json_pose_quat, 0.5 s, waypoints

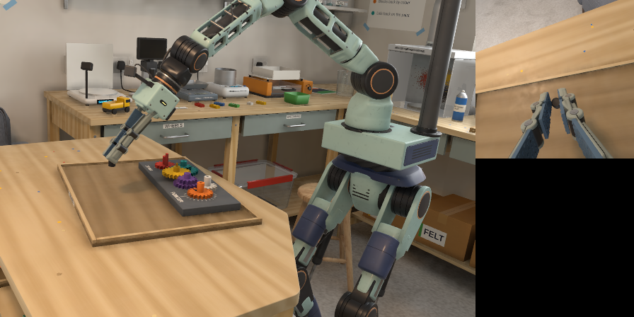R 774 -185 114, 59 -15 -79, -24 -97 1, 14. Camera 1342 765 441, -68 -67 -28, -72 69 8
{"arm": {"position": [0.774, -0.185, 0.114], "rotation": [0.044, 0.939, -0.113, 0.321], "gripper": 0.014}}

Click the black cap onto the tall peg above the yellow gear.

{"arm": {"position": [0.655, -0.171, 0.114], "rotation": [0.045, 0.941, -0.124, 0.313], "gripper": 0.000}}
